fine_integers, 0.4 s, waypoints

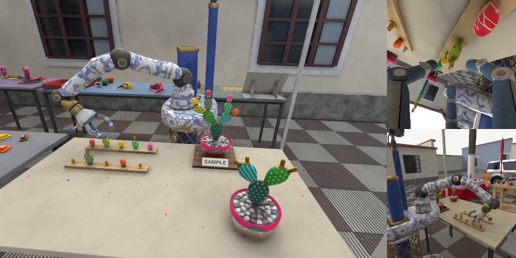R 351 -336 87, -2 72 -70, -100 -3 0, 56, tips 0 -36 147, 32 18 146, -31 18 147. Base. Camera 1150 179 506, -91 -9 -41, -11 99 2
35064,-33638,8702,-17820,17254,7526,5557,0,-3581,14664,3154,1780,14649,-3057,1770,14679,0,0,0

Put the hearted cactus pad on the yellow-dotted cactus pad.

35331,-33685,5008,-17760,17220,7515,4030,0,-2779,14663,2514,1455,14646,-2279,1292,14678,7,-4,1
